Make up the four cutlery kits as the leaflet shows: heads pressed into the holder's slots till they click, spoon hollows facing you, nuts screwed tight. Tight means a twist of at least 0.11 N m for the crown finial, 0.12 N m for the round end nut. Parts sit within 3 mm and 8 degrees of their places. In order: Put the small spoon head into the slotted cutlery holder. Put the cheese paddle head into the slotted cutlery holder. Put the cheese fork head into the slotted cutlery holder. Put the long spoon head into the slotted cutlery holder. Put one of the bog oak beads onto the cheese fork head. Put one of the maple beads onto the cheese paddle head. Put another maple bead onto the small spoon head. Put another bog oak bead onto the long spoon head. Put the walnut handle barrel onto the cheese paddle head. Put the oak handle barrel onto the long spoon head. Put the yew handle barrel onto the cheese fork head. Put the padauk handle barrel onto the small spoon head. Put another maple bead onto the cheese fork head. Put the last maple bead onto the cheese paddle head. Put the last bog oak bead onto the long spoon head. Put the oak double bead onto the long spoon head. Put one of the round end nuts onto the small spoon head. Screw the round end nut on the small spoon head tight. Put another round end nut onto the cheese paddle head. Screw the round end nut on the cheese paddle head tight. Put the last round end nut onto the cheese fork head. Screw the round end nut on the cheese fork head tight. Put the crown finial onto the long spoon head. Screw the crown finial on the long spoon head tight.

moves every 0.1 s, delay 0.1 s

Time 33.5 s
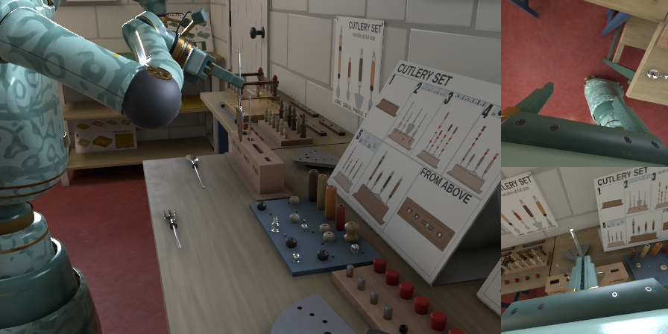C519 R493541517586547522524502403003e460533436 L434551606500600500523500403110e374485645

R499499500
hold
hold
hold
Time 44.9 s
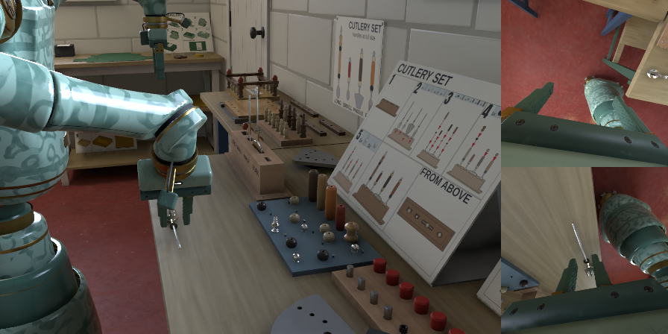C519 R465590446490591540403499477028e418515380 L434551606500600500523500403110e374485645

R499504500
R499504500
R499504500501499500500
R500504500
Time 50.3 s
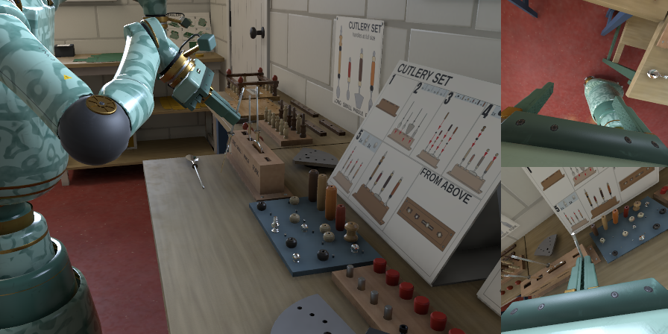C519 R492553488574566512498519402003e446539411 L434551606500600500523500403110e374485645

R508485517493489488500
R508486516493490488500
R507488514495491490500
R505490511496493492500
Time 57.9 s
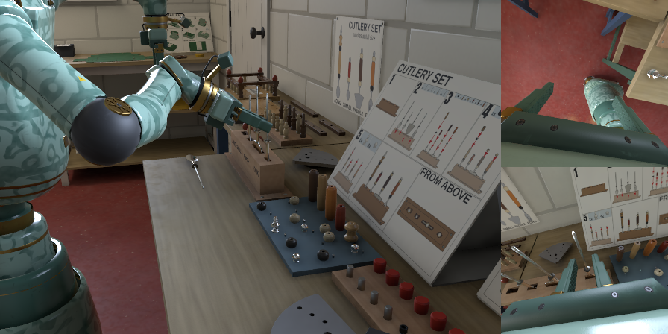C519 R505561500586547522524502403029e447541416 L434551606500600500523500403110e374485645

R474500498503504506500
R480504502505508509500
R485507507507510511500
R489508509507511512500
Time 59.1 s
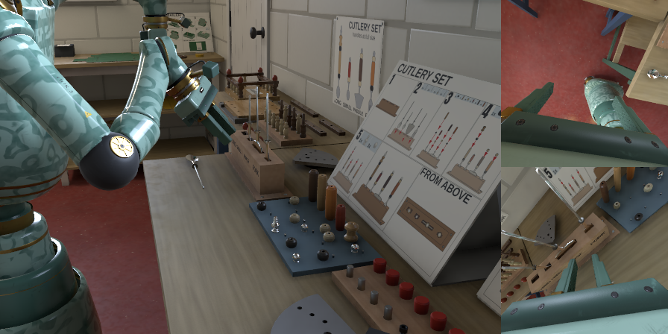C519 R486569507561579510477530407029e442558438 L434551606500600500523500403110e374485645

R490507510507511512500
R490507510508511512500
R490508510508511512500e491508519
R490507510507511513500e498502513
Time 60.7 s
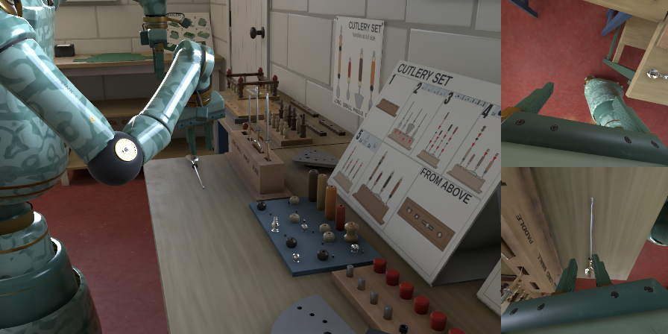C519 R468582526499595532408512462029e440562450 L434551606500600500523500403110e374485645

R492507508506508510500e488509505
R494509507505506507500
R496511504503504504500
R498511501
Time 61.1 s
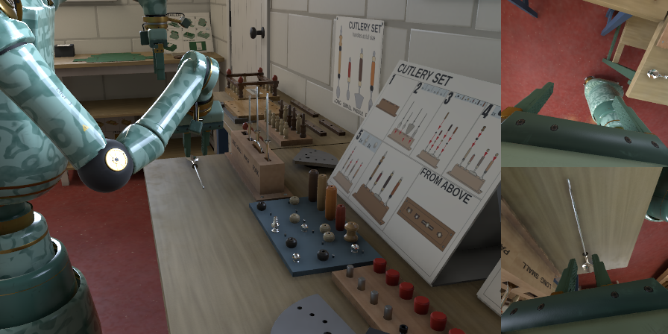C519 R465585530490591541403501474029e435565452 L434551606500600500523500403110e374485645

R500508500
hold
R499501500
R499500500
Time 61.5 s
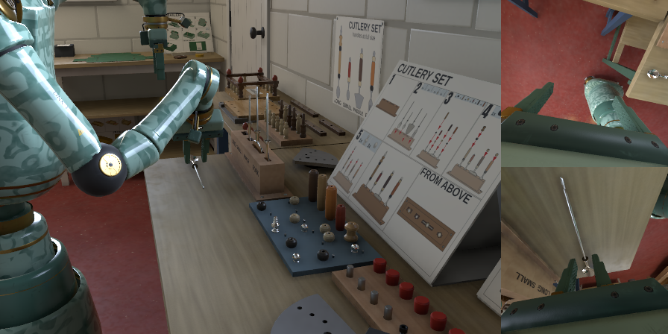C519 R465589530489590542403500476029e433567452 L434551606500600500523500403110e374485645

hold
hold
R500500500
R500502499500501500500
R500504498
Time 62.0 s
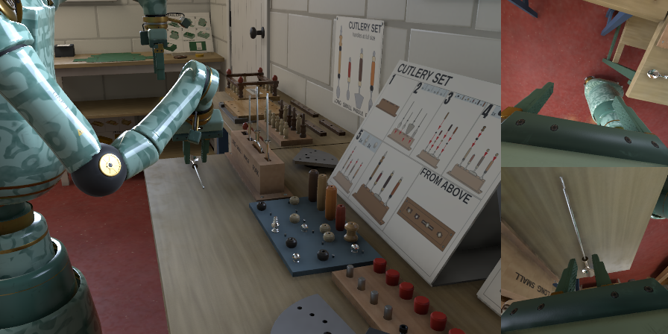C519 R465589530490590542403500476029e432567452 L434551606500600500523500403110e374485645

R500505498500501500500
R500505499
R500504499499501500500
R499504499
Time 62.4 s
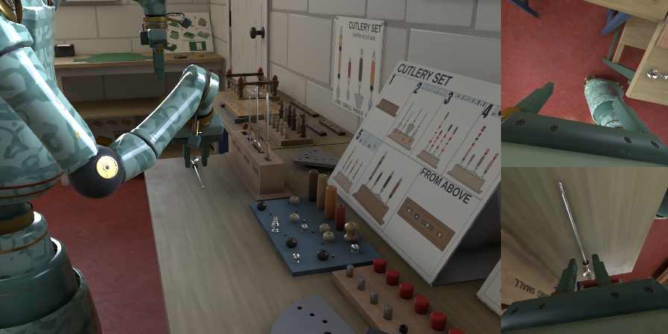C519 R465592530490590542403500477029e431568451 L434551606500600500523500403110e374485645

R499505499
R500505499
R500504500
R499503500
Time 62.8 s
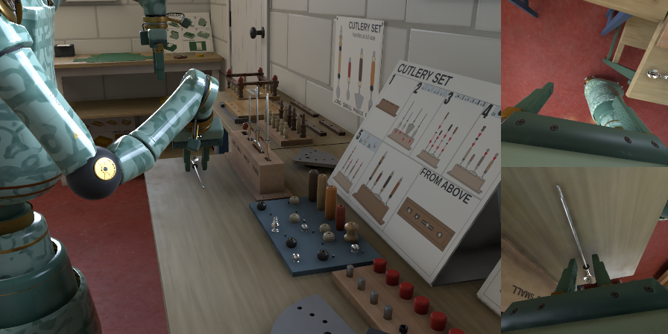C519 R465594529490591541403500478029e430568451 L434551606500600500523500403110e374485645

R499503500
R500502500
R500502500
hold
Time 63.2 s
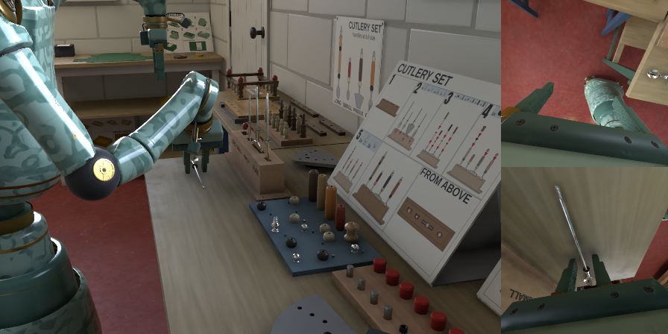C519 R465595530490591541403500477029e430569451 L434551606500600500523500403110e374485645

R500500500
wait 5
R500500500500500500472
hold
hold
R499500499
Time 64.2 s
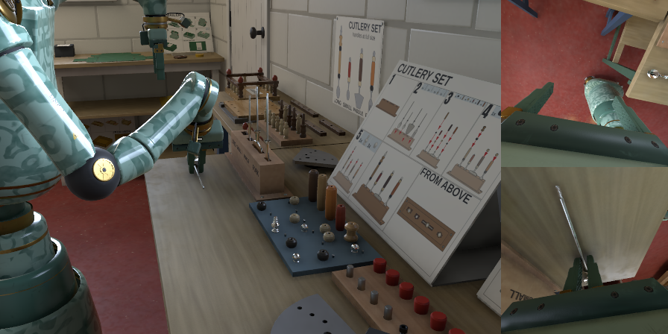C519 R465595530490591541403500478003e430568451 L434551606500600500523500403110e374485645

hold
R500495500
R500489500
R500483501499498498500
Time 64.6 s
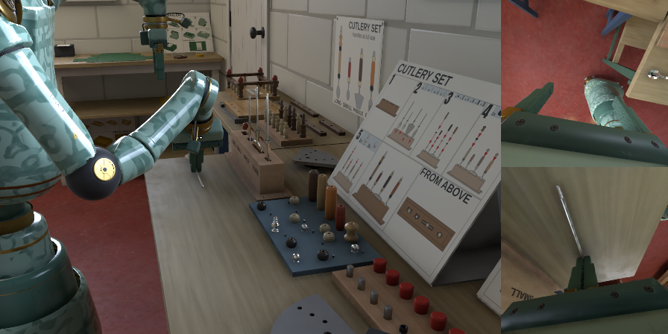C519 R465594529490591541403500478002e430568451 L434551606500600500523500403110e374485645

R502480501497496495500
R504481502495494492500
R505485503494492490500
R505488504493490488500
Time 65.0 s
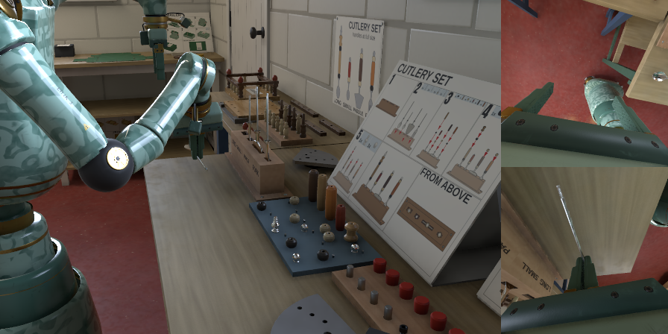C519 R466586530496593536405507470002e436565452 L434551606500600500523500403110e374485645

R505489505492490487500
R506489505492490487500e510492513
R506489504492490488500e508492513
R506488504492490487500
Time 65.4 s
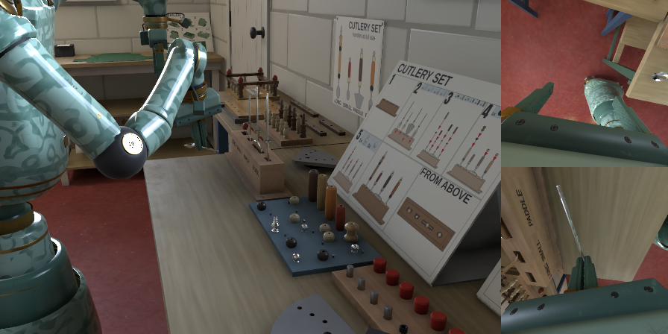C519 R469581532510596525413521455002e441561456 L434551606500600500523500403110e374485645

R506488505492490487500
R506489505492490487500
R506488505492490487500
R506488505492489487500
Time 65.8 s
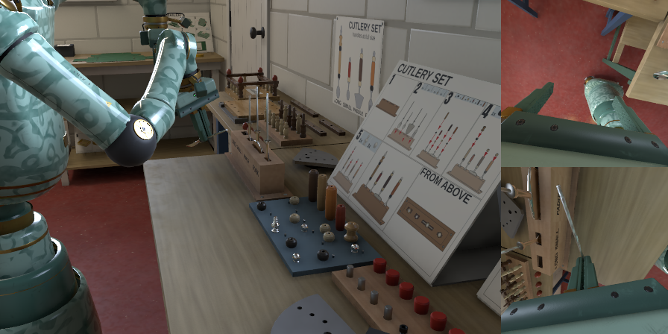C519 R471576534526595516427530439002e444557461 L434551606500600500523500403110e374485645

R506488505492489488500
R506488505492490487500
R505488505492490487500
R506487506492490487500
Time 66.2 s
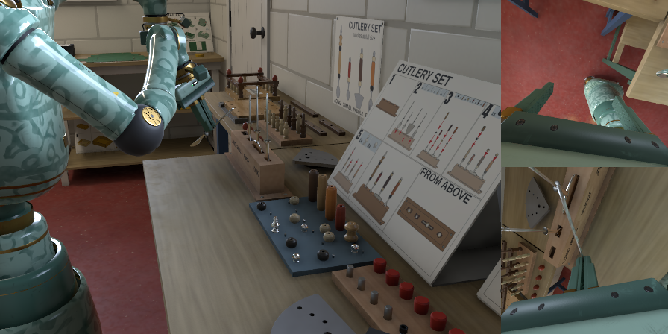C519 R474571537543590510445535424002e447553465 L434551606500600500523500403110e374485645

R506487506493490487500
R506487505493490487500
R506487505492490487500
R506487506492490488500
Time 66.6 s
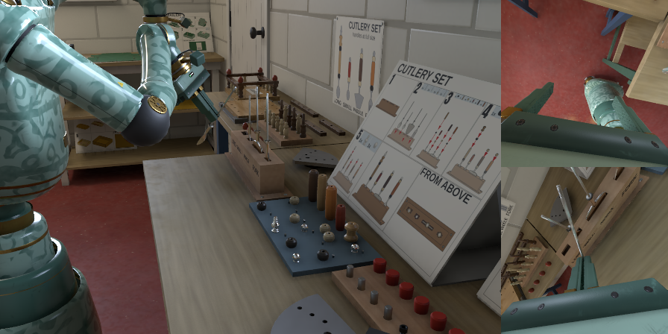C519 R477565540559580508465535413002e450549468 L434551606500600500523500403110e374485645

R505487507492490488500
R505487507492490487500
R505486506492490487500
R505486506493489488500
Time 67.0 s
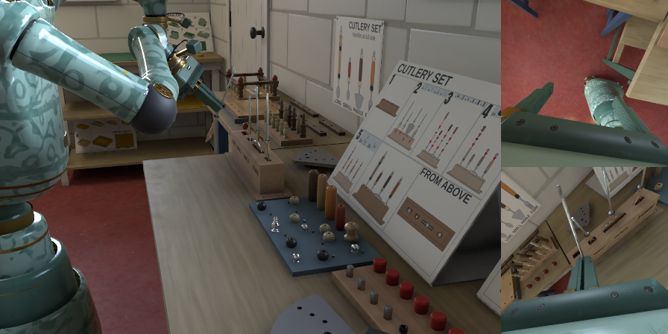C519 R480560543573568509485528405003e453545469 L434551606500600500523500403110e374485645

R505487507493489488500
R505487507492490487500
R505486507492490487500
R505486506493490488500
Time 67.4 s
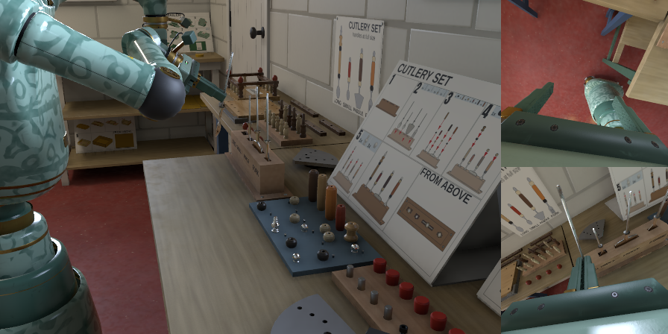C519 R482554546583554514505517402003e457538469 L434551606500600500523500403110e374485645

R504488506493491489500
R503490505494492491500
R502492504496494493500
R501494503497496495500
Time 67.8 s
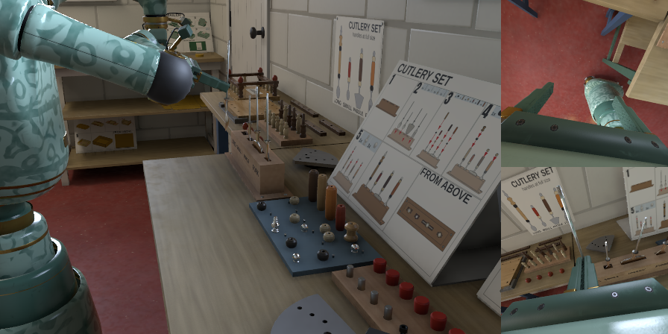C519 R484549549589542521520506402003e461531469 L434551606500600500523500403110e374485645

R501495502498497496500
hold
R500499500499500499500
hold
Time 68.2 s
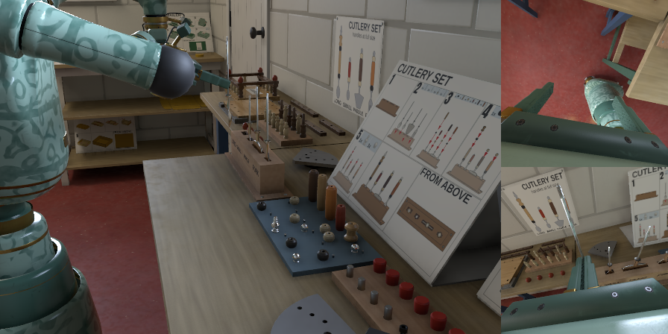C519 R484547549590538523524502403003e462528469 L434551606500600500523500403110e374485645

R500499500500500500500
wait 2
R500500500
R507499502
R515499504
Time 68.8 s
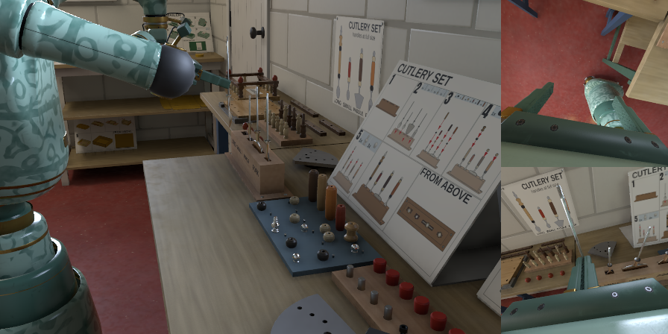C519 R484547549590538523524502403003e462528469 L434551606500600500523500403110e374485645

R519499504501499500500
R519500504
R513503503e503491500
R505506501e501496501
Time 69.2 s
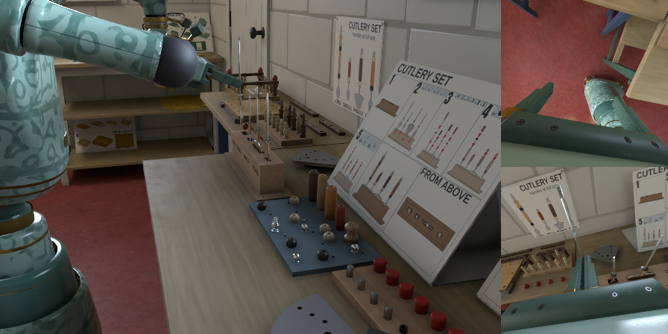C519 R492548552590537523524502403003e464523469 L434551606500600500523500403110e374485645

R501504500
hold
hold
hold
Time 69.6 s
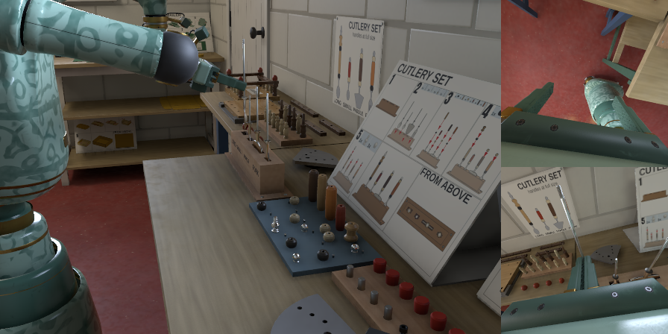C519 R494549552590537524525502403003e464522469 L434551606500600500523500403110e374485645

hold
R500501500
R500503500
R499504500
R499504500
R499503500
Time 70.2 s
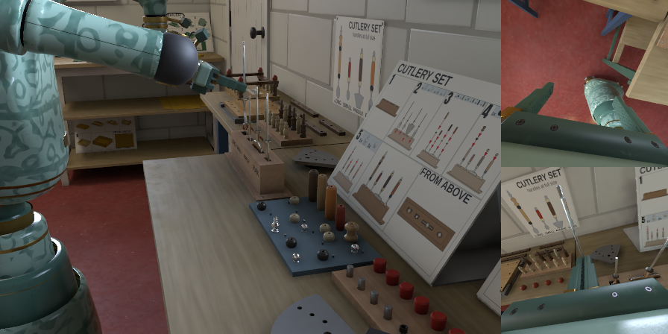C519 R494551552590537524525502403003e464523469 L434551606500600500523500403110e374485645

R500504500
R500506500
R500508500
R500509500
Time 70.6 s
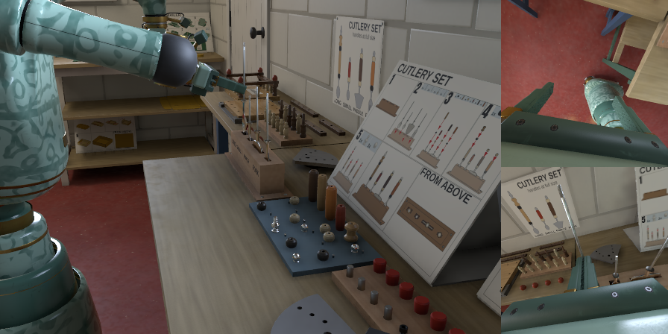C519 R493551552590536524525502403002e464523469 L433551606500600500523500403110e374485645

R500510500
R501511500
R501511500
R500511500
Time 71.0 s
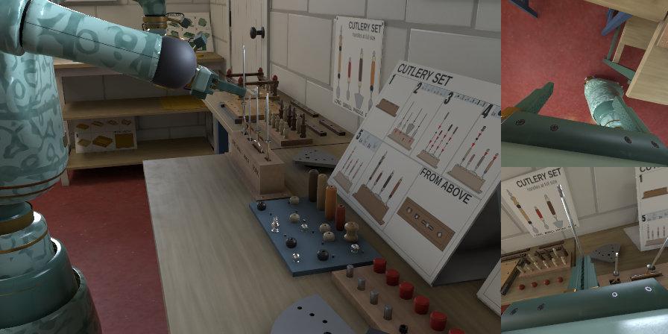C519 R493553552590536524525502403002e463524469 L433551606500600500523500403110e374485645

R500511500
R501512500
R501511500
R501511500
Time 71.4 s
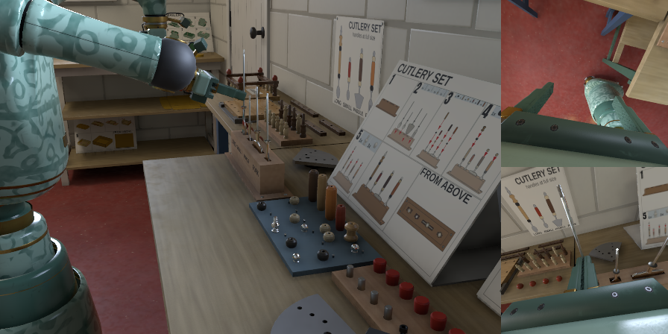C519 R493556552590536524525502403002e463525469 L433551606500600500523500403110e374485645

R501512500
R501512500
R501512500
R501512500
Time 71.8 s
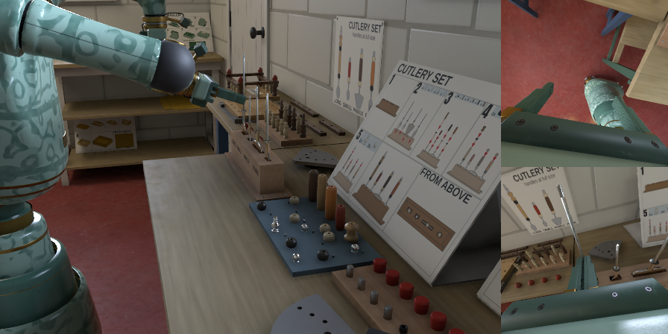C519 R493558552590535524525502403002e462526469 L433551606500600500523500403110e374485645

R501512500
R501511500
R501510500
R501510500
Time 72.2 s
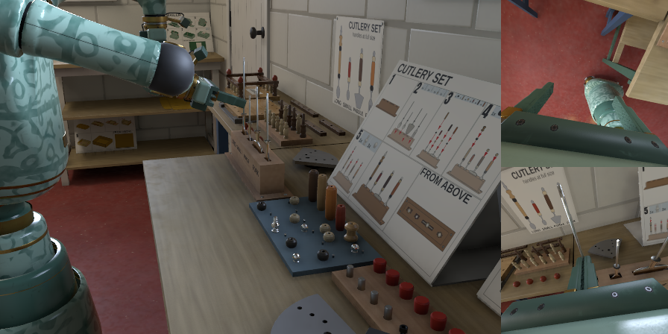C519 R493560552590535524525502403002e462527469 L433551606500600500523500403110e374485645

R501509500
R501509500
R501509500
R501509500500500502500
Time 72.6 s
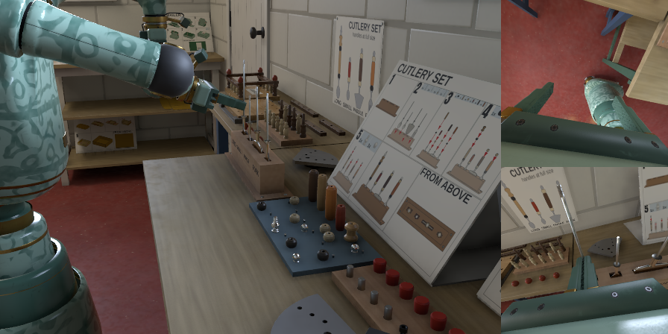C519 R493561552590536523524502403002e462528470 L433551606500600500523500403110e374485645

R501509500
hold
hold
R501500500500500500500
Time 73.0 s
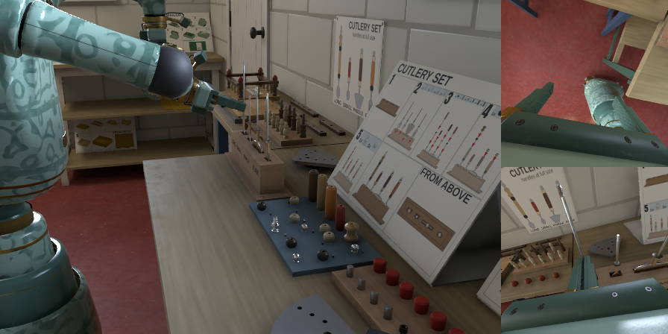C519 R493562552591535524524502403002e462528470 L433551606500600500523500403110e374485645

hold
hold
hold
R500499500
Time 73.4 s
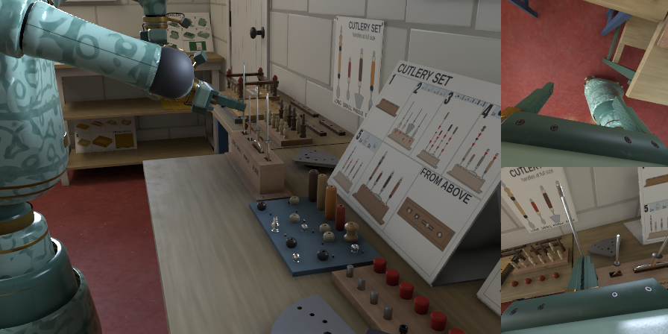C519 R493562552591535523524502403002e462529470 L434551606500600500523500403110e374485645

hold
hold
hold
R500499500500500500525
hold
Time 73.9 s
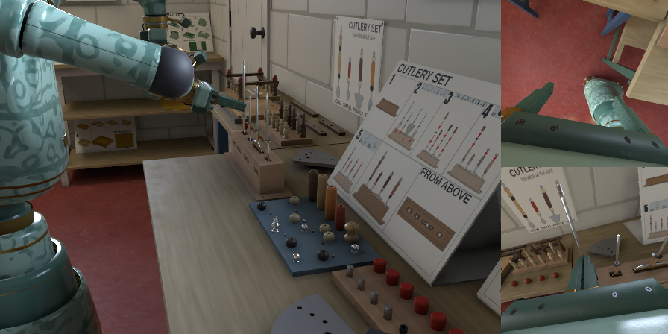C519 R493562552591535523524502403002e462529470 L434551606500600500523500403110e373485645

hold
hold
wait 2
R498501499
R493503498499500502500
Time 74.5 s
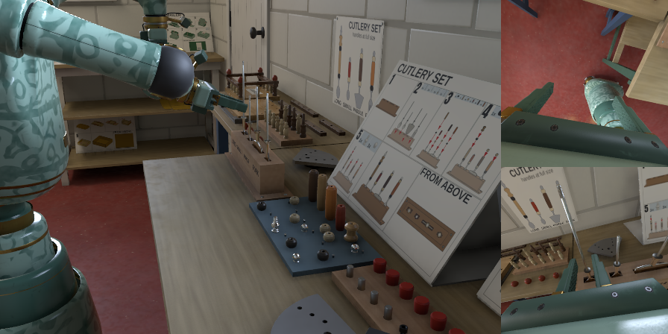C519 R493562552591535524524502403027e462528470 L434551606500600500523500403110e374485645

R487504496
R482500490500500502500
R480497482499499504500
R490500468498499507500
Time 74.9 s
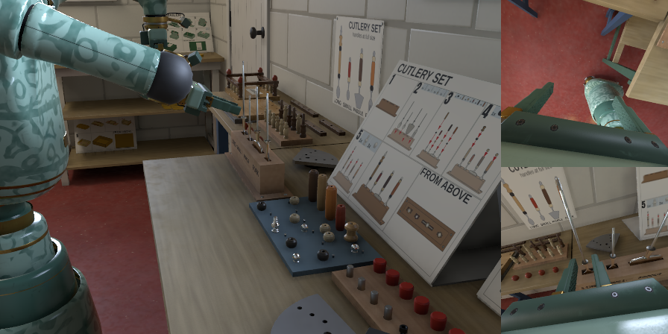C519 R488563550590538523524502403027e461531468 L434551606500600500523500403110e374485645

R500506456497499510500
R508509451497499512500e508485449
R512510450496499513500
R512510449496499513500
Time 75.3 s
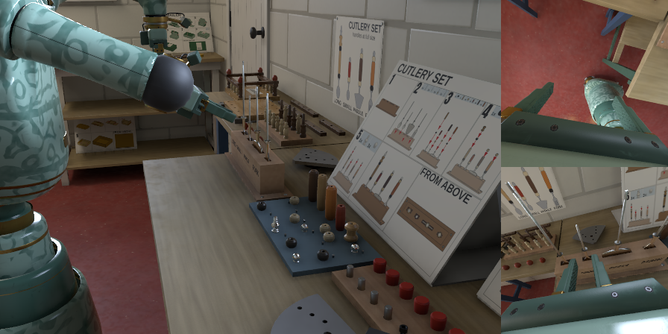C519 R487565533583550524526502404027e464529450 L434551606500600500523500403110e373485645

R512510449496499513500
R512511450497498512500
R512512451497498512500
R511512451496499513500
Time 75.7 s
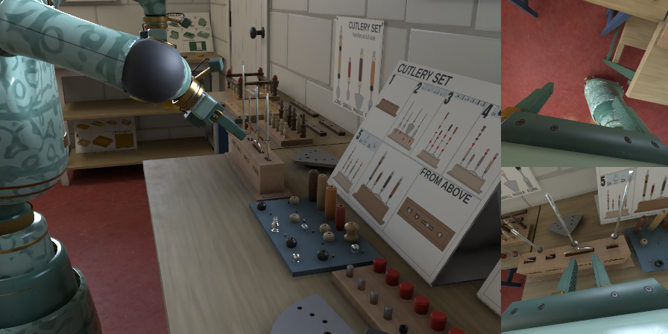C519 R493569511571566522529501404027e462521427 L434551606500600500523500403110e373485645

R512512451496499513500
R511513452497498512500e482483465
R511513453497498512500
R510514456497499511500
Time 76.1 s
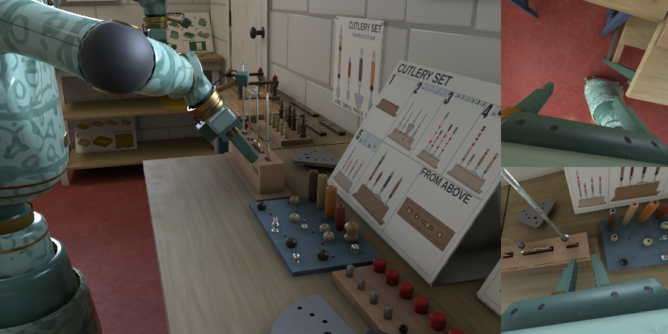C519 R499575489557580520531501405027e454514409 L434551606500600500523500403110e373485645

R508515462497499510500
R506516473498499507500
R504516484499500504500
R501514492499500502500
